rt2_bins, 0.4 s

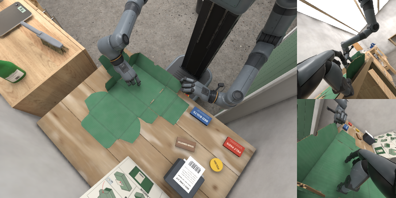R 527 -111 26, 0 0 -100, 13 99 0, 48, tips 16 2 124, 27 90 125, 6 44 75, -13 40 67. L 388 117 36, 30 -75 -59, -23 55 -81, 27, tips 17 -16 108, 27 -76 109, 6 -44 75, -13 -40 67. Base. Camera 733 213 754, -24 -24 -94, -67 75 -2

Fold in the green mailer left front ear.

0 126 128 129 128 128 128 128 128 128 128 128 128 128 128 128 128 128 128 128 128 128 128 128 128 128 183 128 128 128 128 128 128 128 128 128 128 128 128 128 128 128
